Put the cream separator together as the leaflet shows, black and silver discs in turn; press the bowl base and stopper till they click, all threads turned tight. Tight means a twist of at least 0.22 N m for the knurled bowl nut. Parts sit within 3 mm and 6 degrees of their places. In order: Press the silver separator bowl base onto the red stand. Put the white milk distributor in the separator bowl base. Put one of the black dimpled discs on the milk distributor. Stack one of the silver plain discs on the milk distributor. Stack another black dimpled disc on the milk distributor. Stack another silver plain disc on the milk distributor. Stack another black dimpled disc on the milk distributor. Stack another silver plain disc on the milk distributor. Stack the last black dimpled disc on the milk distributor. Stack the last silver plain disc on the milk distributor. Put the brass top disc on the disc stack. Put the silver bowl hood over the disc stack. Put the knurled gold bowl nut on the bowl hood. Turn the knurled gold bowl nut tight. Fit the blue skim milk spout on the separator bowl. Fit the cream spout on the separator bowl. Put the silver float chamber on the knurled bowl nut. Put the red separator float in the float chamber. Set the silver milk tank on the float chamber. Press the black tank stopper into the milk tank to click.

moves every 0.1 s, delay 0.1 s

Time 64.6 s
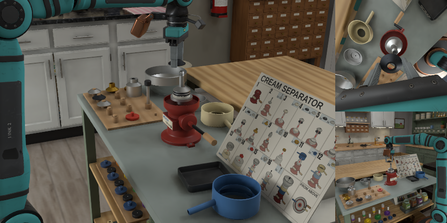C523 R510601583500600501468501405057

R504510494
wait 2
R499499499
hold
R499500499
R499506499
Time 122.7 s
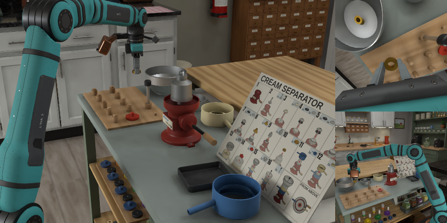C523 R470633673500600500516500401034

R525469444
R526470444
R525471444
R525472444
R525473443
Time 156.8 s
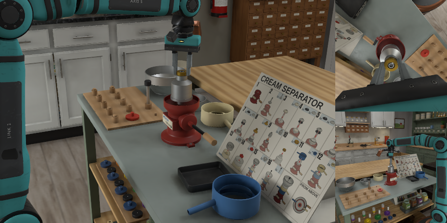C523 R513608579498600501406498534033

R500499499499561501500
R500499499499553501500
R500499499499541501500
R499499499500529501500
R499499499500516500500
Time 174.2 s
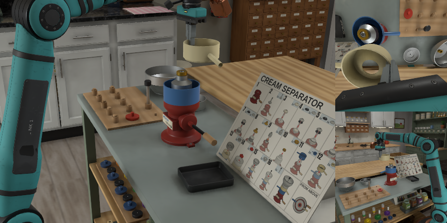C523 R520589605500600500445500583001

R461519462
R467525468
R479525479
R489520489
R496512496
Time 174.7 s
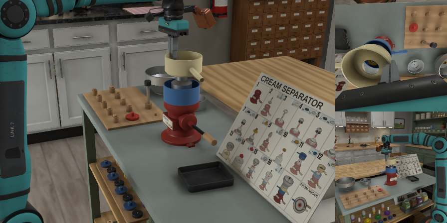C523 R506598592500600500445500583001

hold
hold
hold
hold
R498504498
R497510498
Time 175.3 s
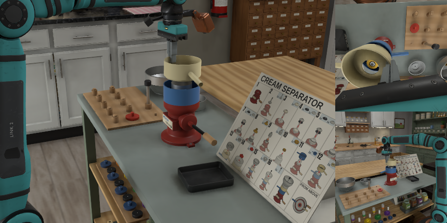C523 R505600592500600500445500583001

R497515498500499499500
R499516499
R499514499
R500511499
R499506499
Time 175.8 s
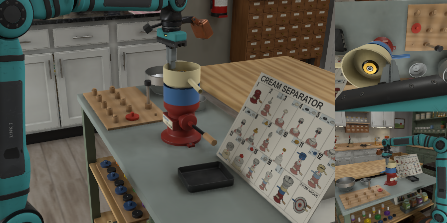C523 R505607592500600500444500583001

R499502498
hold
hold
hold
R500499499500500500517
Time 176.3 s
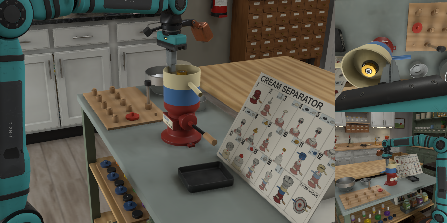C523 R504609592500600500444500583001

hold
hold
hold
R499496499
R499485500
R500473503
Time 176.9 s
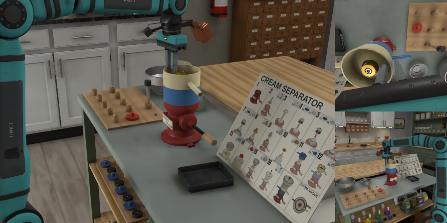C523 R505609592500600500444500583018

R502467516
R506471532
R509488549
R511506558
R511521561
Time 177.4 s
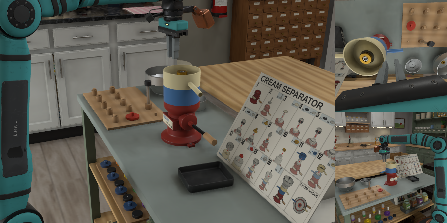C523 R506598601500600500444500583018

R511529561
R510533558
R510536556
R509538554501501500500
R509540553
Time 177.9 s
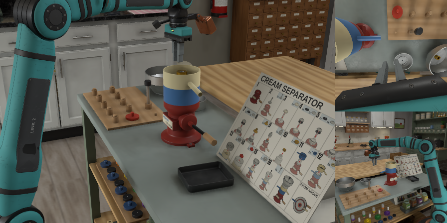C523 R512610627500600499444500583018

R509542552
R509543551
R509545548
R508547546
R507547540
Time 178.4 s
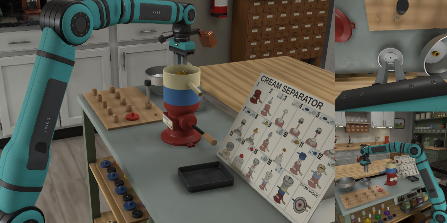C523 R516629650500600500445500583018

R506545533
R504537521
R501527511
R500514503
hold
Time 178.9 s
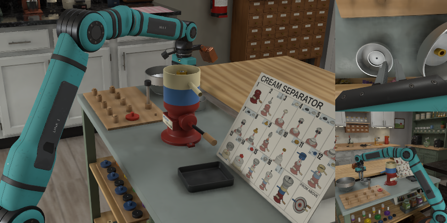C523 R519648663500600500445500583018

hold
hold
R499506499
R498514500
R498522500
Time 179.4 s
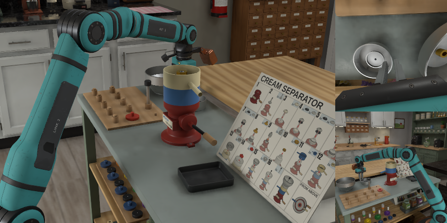C523 R519651664500600500445500583018

R499524500
R500521499
R500515499
R499508498
hold
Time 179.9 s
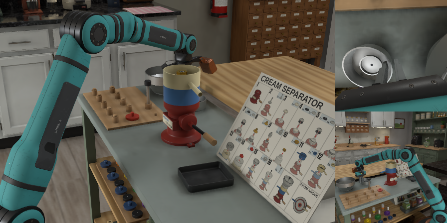C523 R519660664500600500445500583018

hold
R499497499500500500482
hold
hold
R500498500
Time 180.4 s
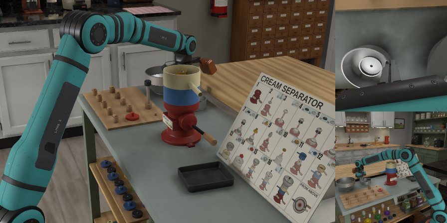C523 R519661664500600500445500583003

hold
hold
hold
R499487499
R499474498
R499455497
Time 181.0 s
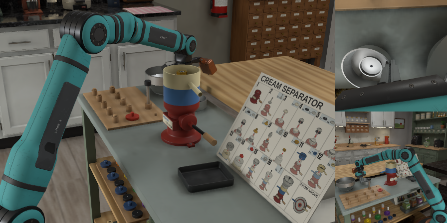C523 R519660664500600500445500583003

R499442495
R498435492
R498433487
R496434481
R496436476
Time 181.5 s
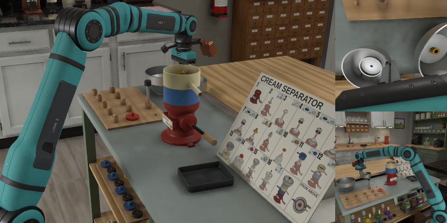C523 R519638662500600500445500583003

R494440471
R494442466
R492446460
R492449455
R490453451
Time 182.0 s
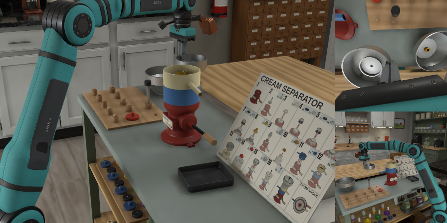C523 R516612649500600501445499583003

R490458448
R490463444
R489467441
R488473439
R488477438
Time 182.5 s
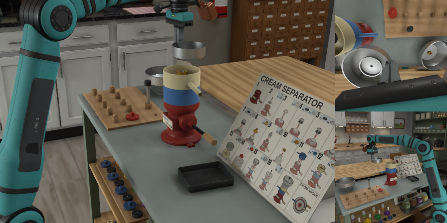C523 R512595627500600501445499583003

R488484436
R489490436
R489500440
R490509449
R493515466
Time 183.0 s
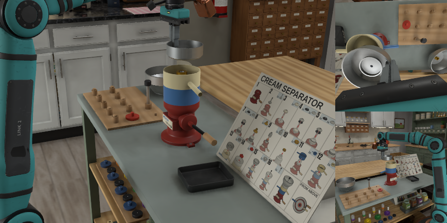C523 R507589600500600501445499583003

R496516482
R499511494
R500505498
hold
hold
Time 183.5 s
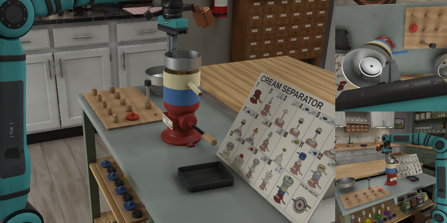C523 R505596592500600500445500583003

hold
R497503499
R496508498
R496511498
R498509498
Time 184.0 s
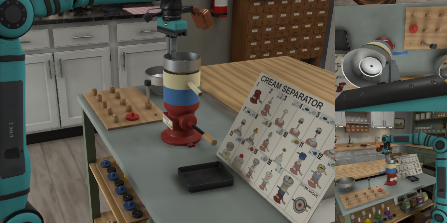C523 R504598592500600500445500583003

R500505499
hold
hold
hold
R499499499500500500515
hold
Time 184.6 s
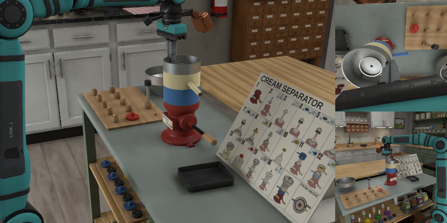C523 R504600592500600500445500583003

hold
hold
R499496499
R498485499
R495474501500498500500
R484470508500493500500
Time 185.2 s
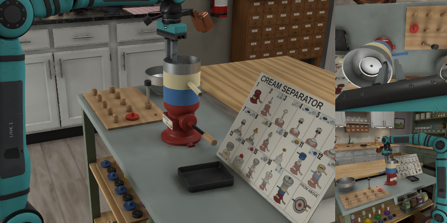C523 R504599592500600500445500583018

R472476517500487500516
R459496525500480500500
R453516529500474500500
R453534529500470500500
R456544527501469500500
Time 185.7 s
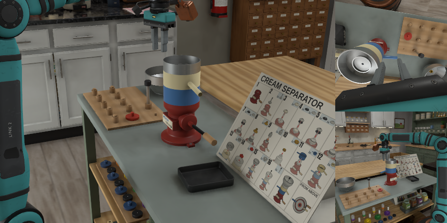C523 R492593599500600499428500570034

R460550524501469501500
R463554521501470501500
R468558519500470501500
R472561516501470500500
R477563513501470500500
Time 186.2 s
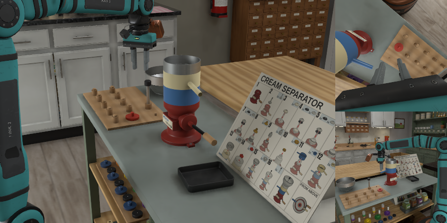C523 R476615611500600499405500530034

R481564510501471500500
R486561507500476501500
R491557504500483501500
R496544502501491500500
R498530500501496500500
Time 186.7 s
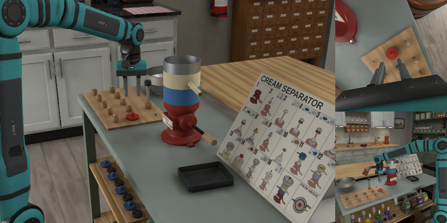C523 R468642616500600499400500491034

R499514499
R499506499
hold
hold
hold
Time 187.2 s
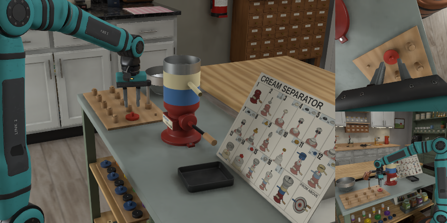C523 R468651616500600500401500487034

R499509499
R499520499
R499527499
R499524500
R499514499
hold
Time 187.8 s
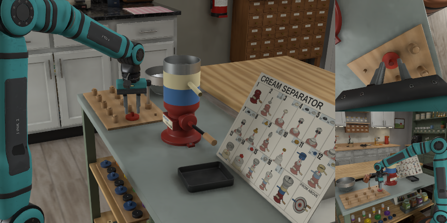C523 R468659616500600500401500487034

hold
R499499499500500500466
hold
hold
R500498499
